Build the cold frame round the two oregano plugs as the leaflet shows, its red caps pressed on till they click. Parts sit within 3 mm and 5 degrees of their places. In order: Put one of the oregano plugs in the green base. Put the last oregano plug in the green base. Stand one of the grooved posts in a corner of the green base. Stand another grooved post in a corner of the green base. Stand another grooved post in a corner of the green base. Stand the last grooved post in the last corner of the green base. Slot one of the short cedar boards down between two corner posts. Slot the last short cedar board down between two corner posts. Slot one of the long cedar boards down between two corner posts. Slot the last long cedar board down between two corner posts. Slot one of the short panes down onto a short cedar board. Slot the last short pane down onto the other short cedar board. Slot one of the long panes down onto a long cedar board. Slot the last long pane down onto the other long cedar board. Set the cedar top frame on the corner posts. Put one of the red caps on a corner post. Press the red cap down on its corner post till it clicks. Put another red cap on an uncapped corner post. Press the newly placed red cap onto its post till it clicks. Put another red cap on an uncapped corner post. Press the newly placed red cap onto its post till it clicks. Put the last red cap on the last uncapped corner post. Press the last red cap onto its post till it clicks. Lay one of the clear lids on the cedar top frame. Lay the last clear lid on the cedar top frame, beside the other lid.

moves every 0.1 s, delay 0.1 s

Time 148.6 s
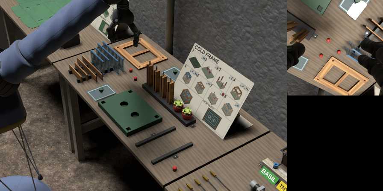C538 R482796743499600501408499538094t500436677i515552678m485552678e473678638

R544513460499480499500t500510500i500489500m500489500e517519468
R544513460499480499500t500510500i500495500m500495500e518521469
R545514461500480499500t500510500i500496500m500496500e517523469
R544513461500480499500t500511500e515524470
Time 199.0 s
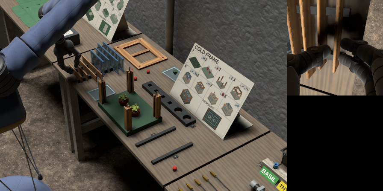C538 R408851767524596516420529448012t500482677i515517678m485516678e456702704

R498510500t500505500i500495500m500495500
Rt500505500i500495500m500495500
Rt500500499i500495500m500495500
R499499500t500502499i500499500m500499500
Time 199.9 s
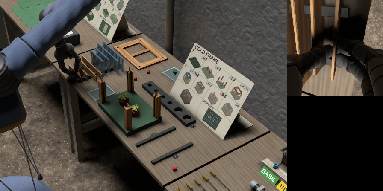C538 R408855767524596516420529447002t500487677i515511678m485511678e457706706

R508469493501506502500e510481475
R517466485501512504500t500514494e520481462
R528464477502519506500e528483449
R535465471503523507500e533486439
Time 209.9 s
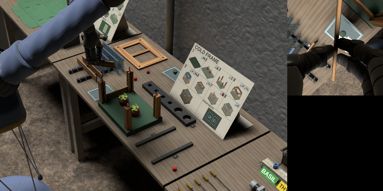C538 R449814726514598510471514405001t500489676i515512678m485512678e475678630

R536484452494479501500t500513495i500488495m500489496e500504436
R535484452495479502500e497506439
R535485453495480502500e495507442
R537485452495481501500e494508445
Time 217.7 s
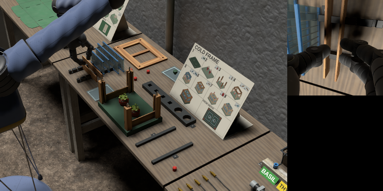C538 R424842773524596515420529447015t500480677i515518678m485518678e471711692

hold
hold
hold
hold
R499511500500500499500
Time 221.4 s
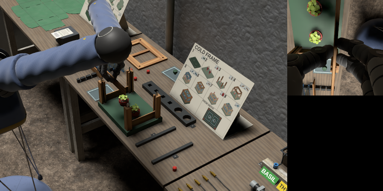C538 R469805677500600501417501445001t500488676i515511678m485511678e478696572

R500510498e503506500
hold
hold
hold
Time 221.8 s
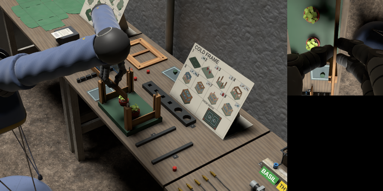C538 R471810675500600499417500445001t500488676i515511678m485511678e478697571

Rt500512495i500488495m500488495
hold
R498502501
R498509502
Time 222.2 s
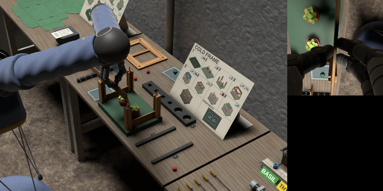C538 R470809675500600499417500445001t500488676i515511678m485511678e478697571

R498514501500501500500
R498515500
R498513500
R498512500
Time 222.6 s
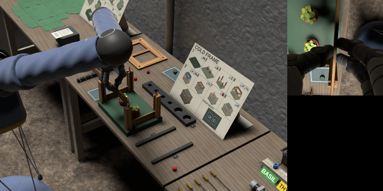C538 R470815675500600499416500446001t500488676i515511678m485511678e480700572

R498516500e505508502
R499525500e507511504
R499533501
R499538500
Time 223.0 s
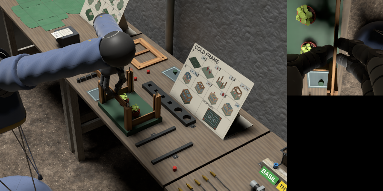C538 R470824675500600499416499446001t500488676i515511678m485511678e483703575

R498541500
R498540500e512523508
R498533500e509518507
R498523500e507519501
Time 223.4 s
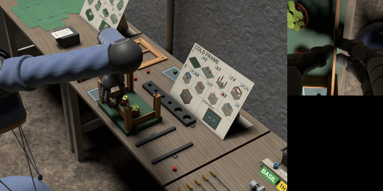C538 R470842675500600499416499446001t500488676i515511678m485511678e489713580

R498513500e506520496
Re503513495
hold
hold
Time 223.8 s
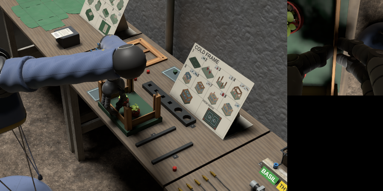C538 R470849675500600499416499446001t500488676i515511678m485511678e491719580

hold
Rt500506498i500493498m500494498
R499498501t500499500i500499500m500499500
Rt500498500i500501500m500501500
Rt500497500i500503500m500503500
Rt500497499i500504499m500504499
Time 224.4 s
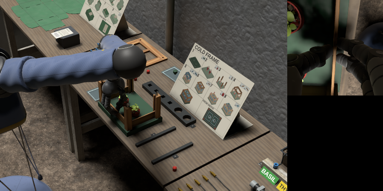C538 R470849675500600499416500446004t500485677i515511679m485512679e491719580

R499496500t500495500i500506500m500506500
R499487500t500497500i500505500
R498476500m500503500
R498463500
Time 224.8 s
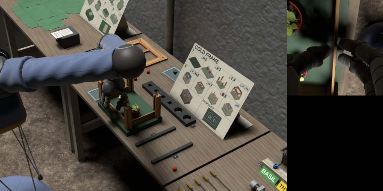C538 R470847675500600499416500446014t500481676i515517678m485517678e490718580

R499454501e487477488
R499449502e485474489
R497449505e486474493
R491454519
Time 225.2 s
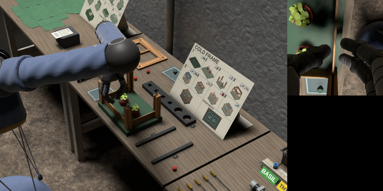C538 R470828675500600500416500446015t500481676i515518678m485518678e485708575

R485461537
R480474550e502476550
R477484556e503479558
R476490557e503485559
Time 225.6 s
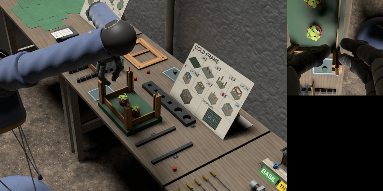C538 R465812689500600499416500446015t500481676i515518678m485518678e483696588

R475493556e502491559
R475497556e500494559
R475499557e498496559
R476500557e496498558
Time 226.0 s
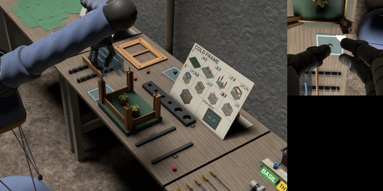C538 R454809714500600498416499446015t500481676i515518678m485518678e483689616

R476500558e494500558
R476500557e492502557
R475501556e490504556
R476501556e487504555
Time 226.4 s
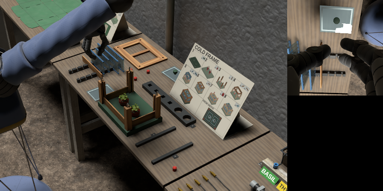C538 R444809740500600498416499446015t500481676i515518678m485518678e479687644

R476501557e485505554
R476501558e482506553
R476501557
R476500557501499499500
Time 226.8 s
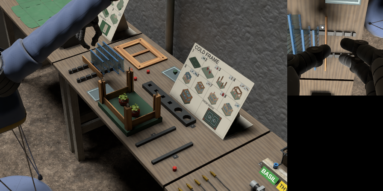C538 R434810765500600498416499446015t500481676i515518678m485518678e471688669

R476503556
R478515551e479515547
R481529544502500500500e484523543
R487543531e493532535
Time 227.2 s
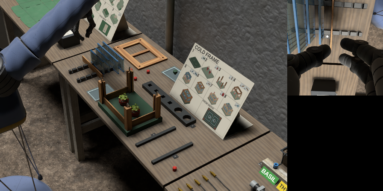C538 R423813789500600498417499445015t500481676i515518678m485518678e460693692

R493553518e500537527
R497552508e505535519
R498544502
R499531499
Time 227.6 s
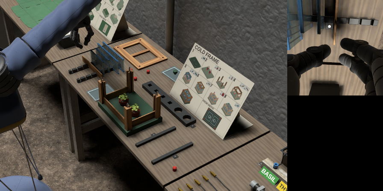C538 R419835799500600499417499445015t500481676i515518678m485518678e458706706

R499519499
R499508499
hold
hold
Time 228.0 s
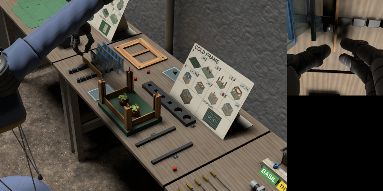C538 R419844799500600500417500445015t500481676i515518678m485518678e459713708

hold
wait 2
R499499499
hold
hold
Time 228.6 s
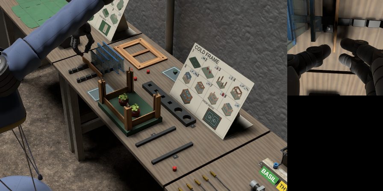C538 R419844799500600500416500445015t500481676i515518678m485518678e460713708

hold
R499511500
R499522500t500504500i500495499m500496500
R499525501i500494499m500495500
R499519501t500505500i500494500
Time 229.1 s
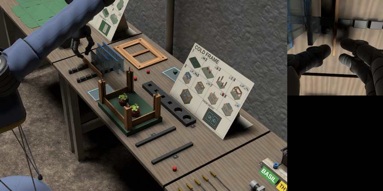C538 R419850799500600500417500445014t500482676i515518678m485517678e460716709

R499510500t500505500i500495500m500495500
Rt500504500i500496500m500495500
Rt500499500i500499500m500495500
Rt500503499i500497499m500498499
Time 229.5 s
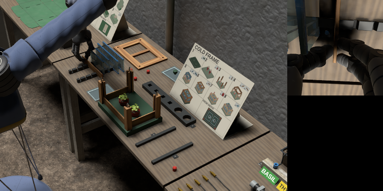C538 R419855799500600500417500445004t500486677i515512678m485512678e461720710

Rt500509496i500493497m500495497
Rt500515493i500489495m500492495
R498499501t500515493m500491495
R494499507i500489496m500490496e492500508
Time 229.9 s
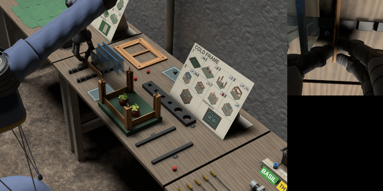C538 R419855799500600500416500445002t500487676i515511678m485511678e461720710

R489499514
R488499516
R490499514t500510496i500491497m500492497
R494499508t500503499i500497499m500497499
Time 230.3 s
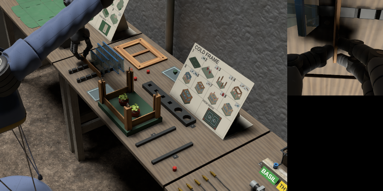C538 R416855804500600500416500445001t500488676i515511678m485511677e456720714

R497498502t500499500i500501500m500501500
Rt500498500i500502500m500502500
Rt500497500i500504500m500504500
Rt500496500i500504500m500504500
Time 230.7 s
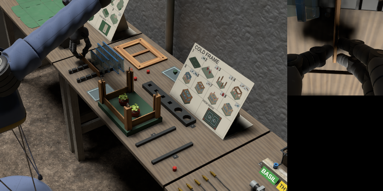C538 R415855806500600500416500445005t500486676i515513678m485513678e455721716

R500499499i500504500
R504500492i500503500m500502500
R509500485t500498500m500502500
R510499483
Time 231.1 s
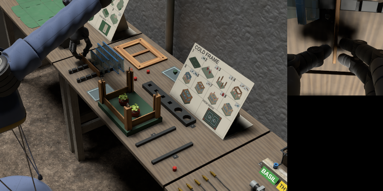C538 R416855805500600500416500445012t500482676i515517678m485516678e456721715

R508499486t500504500i500495500m500496500
R504499492
R500498498t500505500i500494500
Rt500505500i500494500m500495500
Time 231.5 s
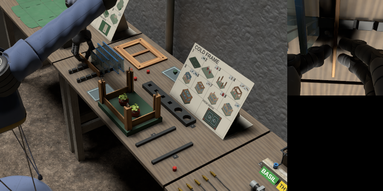C538 R419855799500600500417500445008t500484677i515514678m485515678e461720710

R499500500t500505500i500494500m500496500
Rt500499500i500499499m500495500
Rt500505497i500495497m500497498
R499499500t500511495i500491496m500493497
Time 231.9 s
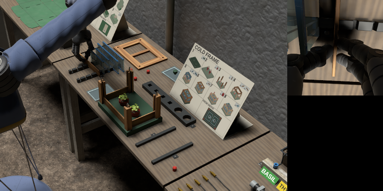C538 R419855799500600500416500445003t500486677i515511679m485512679e461720710

Rt500516493i500488495m500491496
Rm500491496
Ri500488495m500490496
R499493500
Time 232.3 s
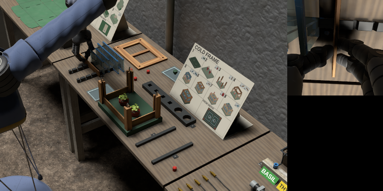C538 R419855799500600500416500445001t500488676i515511678m485511678e461720710

R498482500
R495469497e496479494
R490459492
R489451486
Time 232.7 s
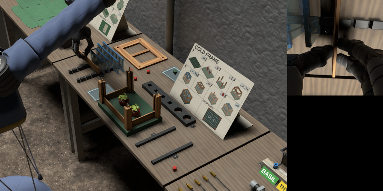C538 R419848798500600500416500445001t500488676i515511678m485511678e460715708

R492447480499500500500
R506454472
R525469463e519479460
R538481458499500501500e525485453
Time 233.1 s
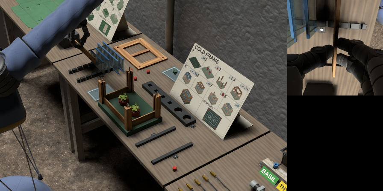C538 R417827790501600500416501445001t500488676i515511678m485511678e461701697

R542485456e525489451
R542486456e523491450
R541485457e520491450
R540484458e517492451
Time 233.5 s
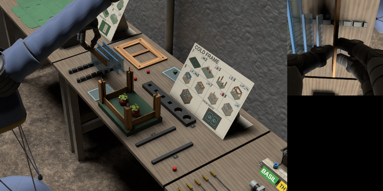C538 R435820771500600500416500445001t500488676i515511678m485511678e472695675

R540484458498500500500e515493451
R541485457e513494451
R542485458499500500500e510493450
R541485458e508494451
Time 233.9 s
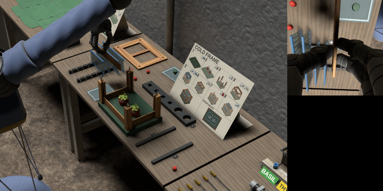C538 R454813752499600499417499445001t500488676i515511678m485511678e479691652

R540484458499500500500e506496452
R540485458e504497454
R541485458e502497455
R540484458e501498457
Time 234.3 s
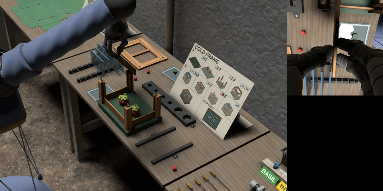C538 R473807733498600499417498445001t500488676i515511678m485511678e482688629

R541484458499500500500e499499459
R536493462e501504467
R527508471e504509478
R516517483
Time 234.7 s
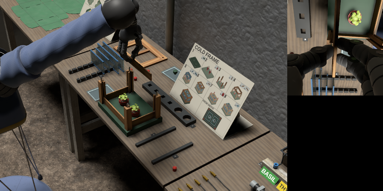C538 R490802715498600499417498445001t500488676i515511678m485511678e482688610

R506518494
R500512499499500499500
R498504501
hold
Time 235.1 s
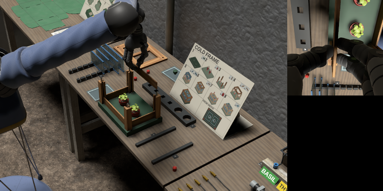C538 R495810710498600498417497445001t500488676i515511678m485511678e484692607

hold
hold
hold
hold
R498498501
